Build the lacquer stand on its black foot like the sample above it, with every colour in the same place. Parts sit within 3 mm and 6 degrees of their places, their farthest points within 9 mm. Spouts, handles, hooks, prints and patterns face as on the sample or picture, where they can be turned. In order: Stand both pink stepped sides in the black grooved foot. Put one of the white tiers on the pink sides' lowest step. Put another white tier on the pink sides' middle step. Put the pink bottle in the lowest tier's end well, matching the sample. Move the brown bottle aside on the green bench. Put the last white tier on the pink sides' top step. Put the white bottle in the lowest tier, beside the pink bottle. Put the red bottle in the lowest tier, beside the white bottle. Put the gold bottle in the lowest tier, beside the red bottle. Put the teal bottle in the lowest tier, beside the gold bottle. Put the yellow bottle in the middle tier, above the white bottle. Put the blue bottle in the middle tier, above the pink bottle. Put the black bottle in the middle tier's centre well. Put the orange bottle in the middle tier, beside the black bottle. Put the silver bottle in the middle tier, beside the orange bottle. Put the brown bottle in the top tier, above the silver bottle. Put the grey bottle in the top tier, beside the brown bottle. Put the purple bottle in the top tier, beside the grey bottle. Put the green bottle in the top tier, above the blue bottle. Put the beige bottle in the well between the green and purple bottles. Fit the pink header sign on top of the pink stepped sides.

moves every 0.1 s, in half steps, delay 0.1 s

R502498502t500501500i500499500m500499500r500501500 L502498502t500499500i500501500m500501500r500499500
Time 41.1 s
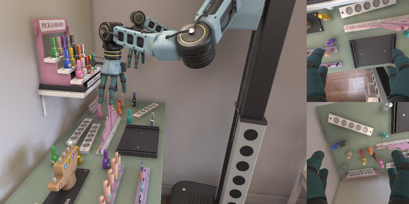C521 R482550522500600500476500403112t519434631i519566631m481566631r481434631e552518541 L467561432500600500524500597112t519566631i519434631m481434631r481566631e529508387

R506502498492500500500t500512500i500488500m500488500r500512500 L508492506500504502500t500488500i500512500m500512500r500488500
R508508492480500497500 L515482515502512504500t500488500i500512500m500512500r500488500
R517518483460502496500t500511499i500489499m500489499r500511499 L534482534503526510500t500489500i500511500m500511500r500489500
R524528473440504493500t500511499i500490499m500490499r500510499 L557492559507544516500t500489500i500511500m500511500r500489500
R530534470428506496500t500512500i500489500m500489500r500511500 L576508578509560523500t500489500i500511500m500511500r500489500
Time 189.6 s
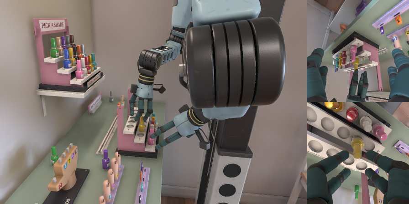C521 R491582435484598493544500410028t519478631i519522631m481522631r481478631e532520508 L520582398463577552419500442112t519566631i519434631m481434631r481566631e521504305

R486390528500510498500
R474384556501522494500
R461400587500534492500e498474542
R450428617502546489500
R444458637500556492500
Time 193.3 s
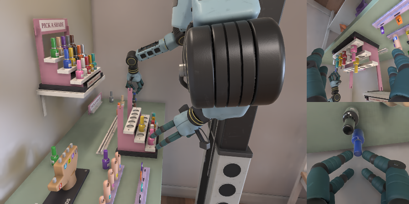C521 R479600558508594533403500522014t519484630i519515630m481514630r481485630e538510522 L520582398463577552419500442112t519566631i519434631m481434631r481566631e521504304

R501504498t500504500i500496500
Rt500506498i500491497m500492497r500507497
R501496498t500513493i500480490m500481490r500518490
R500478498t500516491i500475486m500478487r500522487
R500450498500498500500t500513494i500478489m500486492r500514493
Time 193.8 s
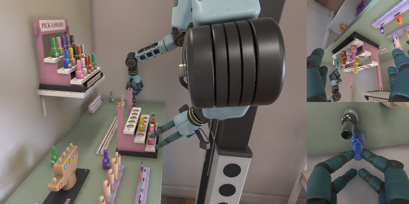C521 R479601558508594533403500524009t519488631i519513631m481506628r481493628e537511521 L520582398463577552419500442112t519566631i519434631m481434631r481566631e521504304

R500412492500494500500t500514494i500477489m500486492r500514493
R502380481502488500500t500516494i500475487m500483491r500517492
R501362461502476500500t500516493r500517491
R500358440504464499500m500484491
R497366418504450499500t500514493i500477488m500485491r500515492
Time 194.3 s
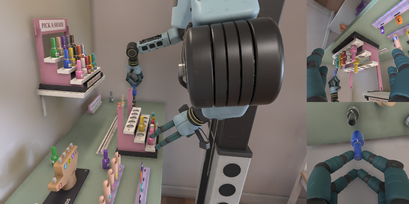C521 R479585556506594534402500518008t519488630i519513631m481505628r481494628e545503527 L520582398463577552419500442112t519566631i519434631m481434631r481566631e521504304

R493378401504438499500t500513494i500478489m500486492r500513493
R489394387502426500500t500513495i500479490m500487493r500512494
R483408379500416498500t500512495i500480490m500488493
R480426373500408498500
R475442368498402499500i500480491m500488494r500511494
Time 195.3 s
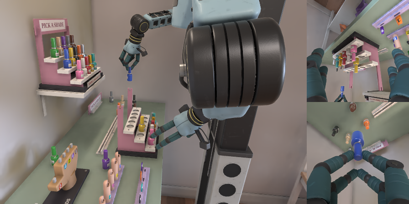C521 R470552511472594521441501420009t519488630i519513631m481505628r481494628e548481539 L520582398463577552419500442112t519566631i519434631m481434631r481566631e521504304

R472502383496402493500e454546490
R473504377496398493500
R473506369499392494500
R477506363499388494500
R485504362501384496500
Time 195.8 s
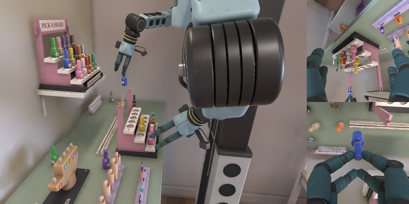C521 R465552487470596499505501400009t519488630i519513631m481505628r481494628e537489537 L520582398463577552419500442112t519566631i519434631m481434631r481566631e521504305

R498502365501384496500
R509498368500382498500
R525496373500382498500
R537492378498382500500
R553490385498382500500
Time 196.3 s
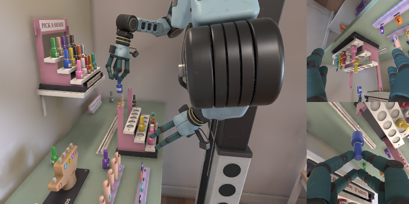C521 R464553459482596480575500434009t519488630i519513631m481505628r481494628e524503528 L520582398463577552419500442112t519566631i519434631m481434631r481566631e521504305

R565486394496384501500e448530455
R580482403494384499500
R590482411492388500500
R598494419491392498500
R598516429491398498500
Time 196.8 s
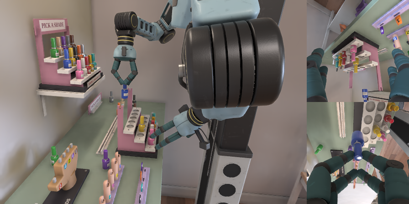C521 R478550438503596472600500509009t519488630i519513631m481505628r481494628e513509519 L520582398463577552419500442112t519566631i519434631m481434631r481566631e521504305

R587556442491414496500
R570596457493432496500t500511496r500510495
R549626472495454497500
R531636484498472499500e523526474
R517618494
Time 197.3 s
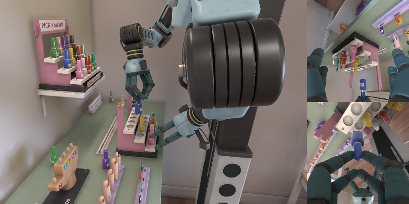C521 R494562426521594474579500561009t519488631i519513631m481505628r481494628e510513512 L520582397463577552419500442112t519566631i519434631m481434631r481566631e521504305

R510592500
R504556501t500510496i500482492m500490495
Rr500509496
R500510502m500491495
hold
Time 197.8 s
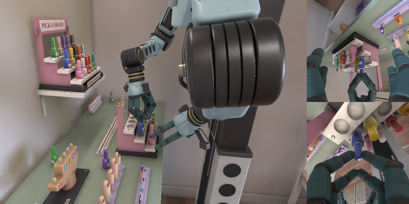C521 R496580425523594475575500566009t519488631i519513631m481505628r481494628e513516509 L520582398463577552419500442112t519566631i519434631m481434631r481566631e521504305

hold
hold
R502510501500494500500
R502518501500490500500
R502526501
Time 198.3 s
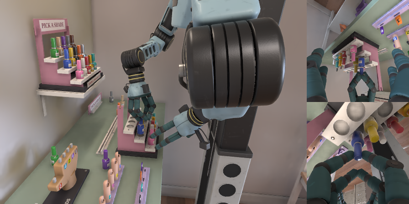C521 R496581425523594475574500567009t519488631i519513631m481505628r481494628e513516509 L520582398463577552419500442112t519566631i519434631m481434631r481566631e521504305

R502526501
R502520501
hold
hold
hold
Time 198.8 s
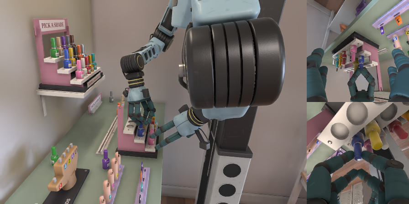C521 R496585425524594476572500569009t519488631i519513631m481505628r481494628e513517507 L520582397463577552419500442112t519566631i519434631m481434631r481566631e521504305

Rt500507497i500487494m500493497r500507497
Rt500503499i500495498m500498499r500502499
Rt500499500i500501500m500501500r500499500
Rt500497500i500503500m500503500r500497500
Rt500495500i500505500m500505500r500495500
Rt500490500i500510500m500512501r500489501
Rt500493500i500507500m500512502r500489502
Rm500510502r500491502
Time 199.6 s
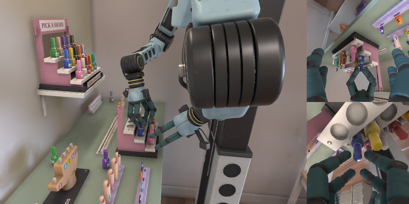C521 R496585425524594476572500569025t519479631i519520631m481514629r481485629e513517507 L520582398463577552419500442112t519566631i519434631m481434631r481566631e521504305

R502496500i500501500m500506501r500494501
R500480500m500504501
R500456500
R500422502
R501392504500502500500
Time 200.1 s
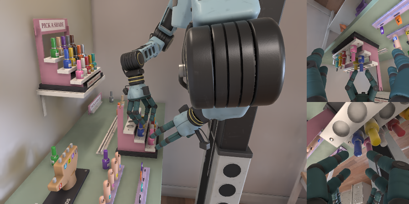C521 R496581425524594475572500569029t519477631i519523631m481522631r481478631e513517508 L520582397463577552419500442112t519566631i519434631m481434631r481566631e521504305

R498368509500506500500
R493354514502514500500e482480521
R486358528504526499500
R477376542503542497500
R467422561505562497500
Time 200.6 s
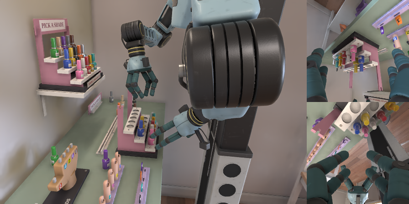C521 R494555428521594474579500562029t519477631i519523631m481522631r481478631e510513513 L520582397463577552419500442112t519566631i519434631m481434631r481566631e521504305

R457468578507578494500
R452504592507594494500
R448522601505604495500
R450530607501610496500
R450532609500612498500
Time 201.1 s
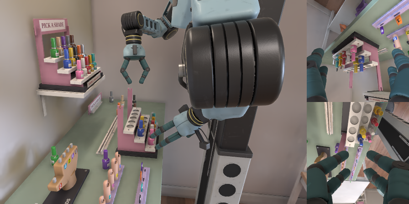C521 R484551446505595468600494499029t519477631i519523631m481522631r481478631e521501529 L520582398463577552419500442112t519566631i519434631m481434631r481566631e521504304

R454530610498614500500
R457528611499614502500
R461524610497616505500
R465524609497618505500
R469522610498618507500
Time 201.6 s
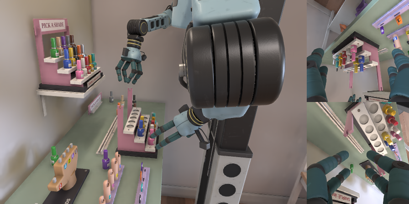C521 R475556466482594472575494434029t519477631i519523631m481522631r481478631e532487538 L520582398463577552419500442112t519566631i519434631m481434631r481566631e521504304

R473522609500620508500
R477522610500620510500e519462510
R481520609502622510500
R487520610504622509500
R492520611506622509500
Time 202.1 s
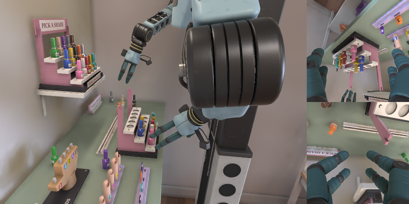C521 R470561489463593496502496400029t519477631i519523631m481522631r481478631e536476542 L520582398463577552419500442112t519566631i519434631m481434631r481566631e521504304

R500522611506622507500
R504522612508622506500
R510522611507622504500
R516522611507622502500
R524522609506622501500
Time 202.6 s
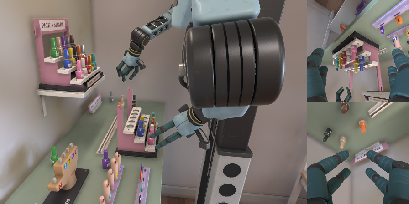C521 R469565512470591529427498432029t519477631i519523631m481522631r481478631e539481540 L520582398463577552419500442112t519566631i519434631m481434631r481566631e521504304

R528522608506620499500
R533524605506620499500
R535530603505618497500
R535552594505612497500
R535576584503600497500
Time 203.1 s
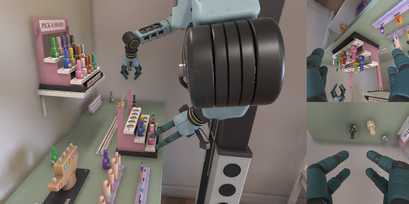C521 R475570535502589545400499507029t519477631i519523631m481522631r481478631e541491536 L520582398463577552419500442112t519566631i519434631m481434631r481566631e521504304

R527604561503578497500
R520620540501556498500
R512612518501532498500
R507590504500516498500
R503556495
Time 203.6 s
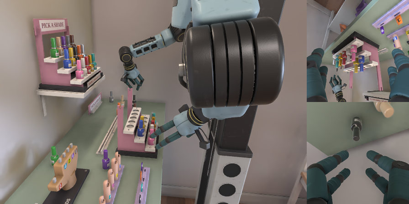C521 R480590547523588541414500550029t519477631i519523631m481522631r481478631e536506526 L520582398463577552419500442112t519566631i519434631m481434631r481566631e521504304

R502528493
hold
hold
hold
hold
hold
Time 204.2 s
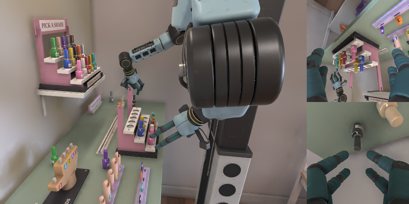C521 R480596546524588540414500551029t519477631i519523631m481522631r481478631e533509523 L520582398463577552419500442112t519566631i519434631m481434631r481566631e521504304

hold
R500500498
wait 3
R501516498t500505500i500495500m500494500r500505500
R503530497t500511500i500489500m500489500r500511500
R503532497t500507500i500494500m500494499r500506500
R502522500t500506498i500490497m500489496r500510497
Rt500504500i500496500m500496500r500503500
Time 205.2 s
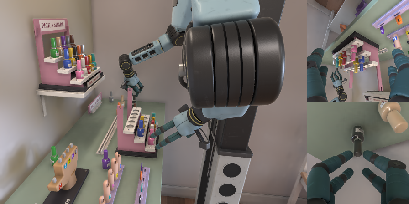C521 R480599546525588540414500552014t519485631i519515631m481515631r481485631e532511521 L520582398463577552419500442112t519566631i519434631m481434631r481566631e521504304

R500504500t500506498i500490497m500491497r500509497
Rt500515494i500479490m500481491r500519491
R502498500t500521488i500469481m500473482r500528483
R502478500t500519490i500472483m500479486r500521487
R502450500t500518491i500473484m500480488r500519488
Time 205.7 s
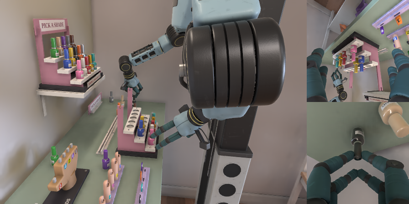C521 R480601546524588540414500551008t519488630i519512630m481505628r481494628e531511520 L520582398463577552419500442112t519566631i519434631m481434631r481566631e521504305

R501410496500498500500t500517492i500473485m500481489r500519489
R504380489500494500500m500482489r500518489
R507362478500486500500t500516493i500474486r500518490
R510368463501474498500
R516408439501458498500m500482490r500517490
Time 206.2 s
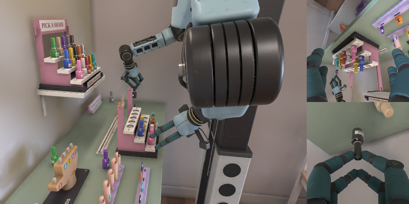C521 R480584545522589541413500549008t519488630i519512630m481505628r481494628e538504528 L520582398463577552419500442112t519566631i519434631m481434631r481566631e521504305

R521456417501444496500t500516493i500475487m500483491
R526496395499430496500r500517491
R531518380499418496500t500515493i500476487r500516491
R534522368500410498500
R537518364500408498500i500477488m500485491r500515491
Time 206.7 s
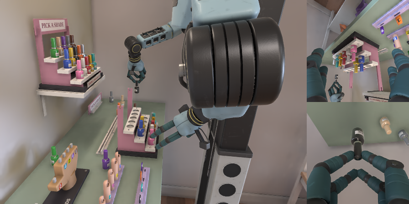C521 R484574529507588547401501512008t519488630i519512630m481505628r481494628e544495533 L520582398463577552419500442112t519566631i519434631m481434631r481566631e521504304

R539506361498406500500t500514494r500515492
R540496359498406500500
R540486359498406500500
R540480359498406500500
R536476360499404502500
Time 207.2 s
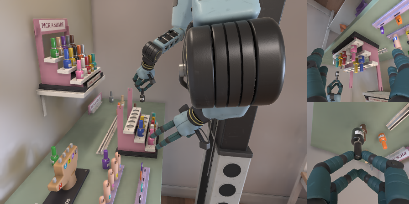C521 R491575501477588542414502449008t519488630i519512630m481505628r481494628e548495532 L520582398463577552419500442112t519566631i519434631m481434631r481566631e521504304

R532478361499402502500
R522482361498398500500
R514488361498396500500
R500496364498392499500
R489506367498392499500
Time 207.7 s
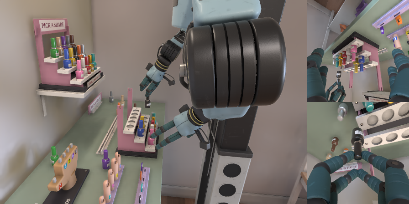C521 R496572473455588517466501406008t519488630i519512630m481505628r481494628e550498529 L520582398463577552419500442112t519566631i519434631m481434631r481566631e521504305

R481520377500394498500
R476530391498402499500
R478540419498426500500i500478489m500486492r500514492
R484542448498452500500
R490534474
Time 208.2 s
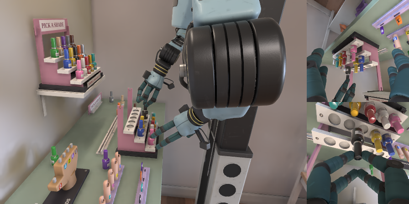C521 R493576447456588483537501407008t519488630i519513630m481505628r481494628e542506524 L520582398463577552419500442112t519566631i519434631m481434631r481566631e521504305

R496520491500488498500
hold
hold
hold
hold
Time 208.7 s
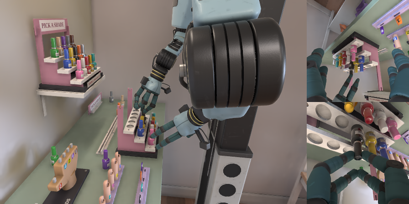C521 R492580445458588479544500410008t519488630i519513630m481505628r481494628e541507524 L520582398463577552419500442112t519566631i519434631m481434631r481566631e521504305

hold
hold
R499500502
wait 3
R502506500500502500500
R502514500
R502522500
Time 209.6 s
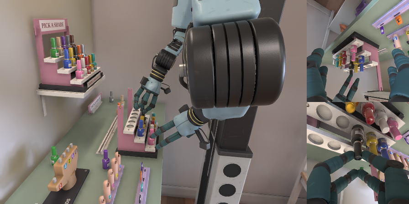C521 R492580445458588480544500410008t519488630i519513630m481505628r481494628e541507524 L520582398463577552419500442112t519566631i519434631m481434631r481566631e521504304

R502524500
R502520501
hold
hold
hold
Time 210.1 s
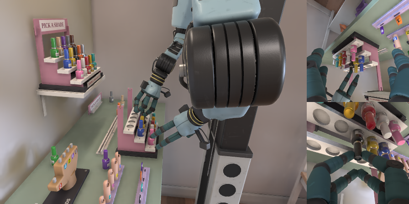C521 R492584445458588480543500410008t519488630i519512630m481505628r481494628e541508523 L520582398463577552419500442112t519566631i519434631m481434631r481566631e521504304

Rt500510496i500483492m500489494r500511494
Rt500504499i500494498m500496498r500504498
Rt500499500i500501500m500501500r500499500
Rt500497500i500503500m500503500r500497500
Rt500495500i500505500m500505500r500495500 L500500500
Rt500491500i500509500m500512501r500489501
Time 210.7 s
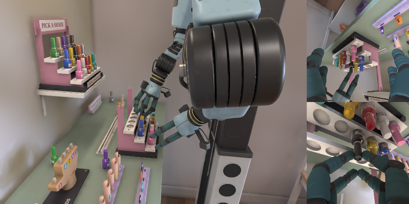C521 R492584445458588480543500410013t519486630i519515631m481507628r481492628e541508523 L520582398463577552419500442112t519566631i519434631m481434631r481566631e521504305

Ri500507500m500513502r500489502
Rt500496500r500491502
R500496500t500499501m500506502r500494502
R500480500
R498460500500502500500m500502501
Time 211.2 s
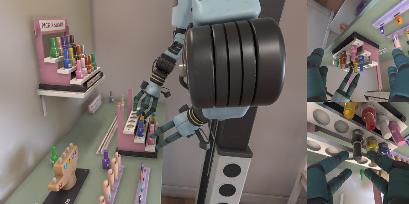C521 R492584445458588480543500410029t519477631i519522631m481520630r481480630e541508523 L520582398463577552419500442112t519566631i519434631m481434631r481566631e521504304

R487432507502512500500
R473412517504528499500m500501500r500499500
R449406535506552499500
R430414552509572496500
R418428571509588494500
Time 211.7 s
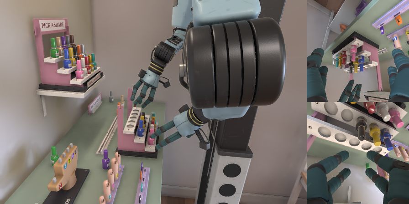C521 R488571448456589487532501405029t519477631i519523631m481522631r481478631e541507524 L520582398463577552419500442112t519566631i519434631m481434631r481566631e521504304

R418442588506594492500e476532467
R427458606502594493500e478516485
R437472622499592494500e486500503
R451486637495586495500e503480522
R461498647493580498500
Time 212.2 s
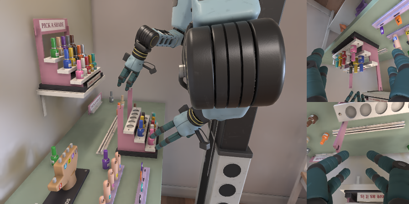C521 R473560466462591515472504404029t519477631i519523631m481522631r481478631e538511520 L520582397463577552419500442112t519566631i519434631m481434631r481566631e521504304

R466502648494578499500
R465502646494580501500
R463498638496582501500
R462502626496582499500
R464526607496572499500
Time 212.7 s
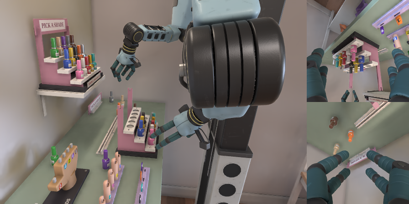C521 R466560495476593528425500433029t519477631i519523631m481522631r481478631e540506526 L520582398463577552419500442112t519566631i519434631m481434631r481566631e521504304

R469558586496560499500
R480596560498544499500
R487624540500530500500
R493640522500518500500
R497640511
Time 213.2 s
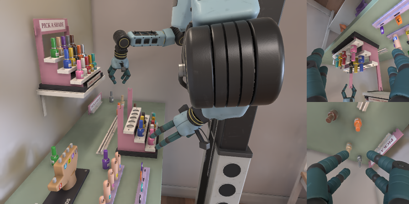C521 R460573512489594532405500468029t519477631i519523631m481522631r481478631e537511521 L520582398463577552419500442112t519566631i519434631m481434631r481566631e521504304

R500620502
R502590500500500502500
R501554498
R501528498
hold
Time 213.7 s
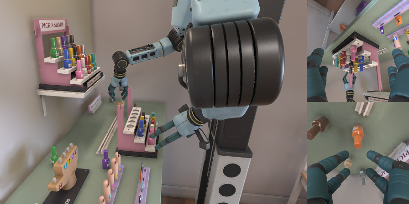C521 R459595514491594533404500472029t519477631i519523631m481522631r481478631e534517514 L520582398463577552419500442112t519566631i519434631m481434631r481566631e521504304

hold
hold
hold
R501516498t500511500i500489501m500489500r500511500
R501532498
R501534498t500506500i500490500m500495500r500505500
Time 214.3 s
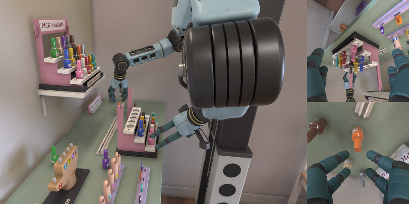C521 R459597514490594533404500472025t519480632i519521631m481520631r481479631e534517513 L520582398463577552419500442112t519566631i519434631m481434631r481566631e521504304

R501524498t500502500i500497500m500498500r500502500
Rt500505498i500494497m500494498r500506498
R502506500t500510496i500489495m500488495r500512495
Rt500512495i500484493m500485493r500515493
R502498500r500511495
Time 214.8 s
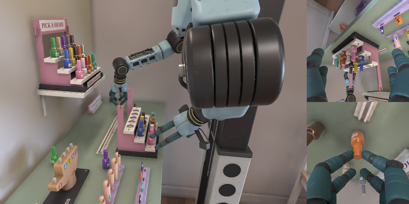C521 R459601513490594533404500472009t519488631i519513631m481509630r481491630e533518511 L520582398463577552419500442112t519566631i519434631m481434631r481566631e521504304

R502478500t500510496m500493497r500507497
R502450500i500485493m500493497
R510410491500498498500
R524384480498496499500
R552388459495494495500
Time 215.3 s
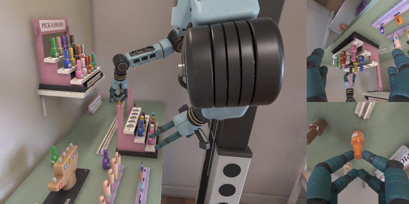C521 R460595513490594533404500472009t519488631i519513631m481506628r481494628e534516514 L520582398463577552419500442112t519566631i519434631m481434631r481566631e521504304

R580410438492490494500
R607438425492484494500
R627456422492478494500
R641470427493470498500
R643478427496466499500
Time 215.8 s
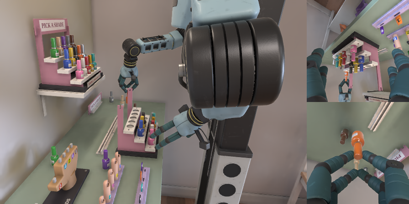C521 R475578502490596528407501464009t519488631i519513631m481506628r481494628e547509521 L520582398463577552419500442112t519566631i519434631m481434631r481566631e521504305

R619478406499468502500
R586474381501472504500
R542470356505480503500
R506472346507486504500
R484496356
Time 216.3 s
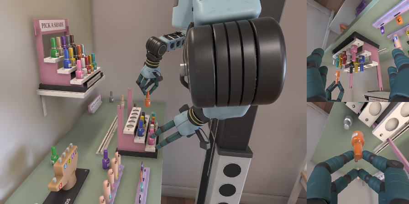C521 R497573482483595525416499446009t519488631i519513631m481506628r481494628e558504521 L520582398463577552419500442112t519566631i519434631m481434631r481566631e521504304

R476522376505494503500
R482546416
R490554451
R497542480
hold
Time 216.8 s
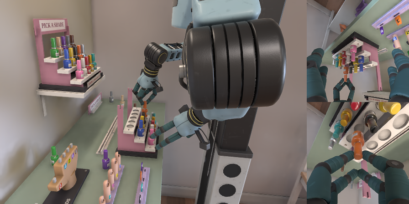C521 R493577460481594528418501442009t519488631i519513631m481506628r481494628e554519502 L520582397463577552419500442112t519566631i519434631m481434631r481566631e521504304

hold
hold
hold
hold
R500508502500502500500
R499516502500504500500
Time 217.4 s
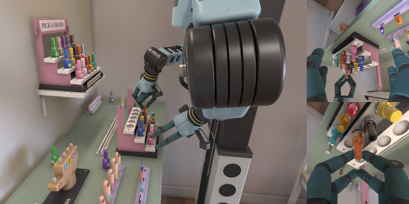C521 R493580459480594528419500442009t519488631i519513631m481506628r481494628e554520501 L520582397463577552419500442112t519566631i519434631m481434631r481566631e521504304

R499522502
R500524502500504500500
R500518502
hold
hold
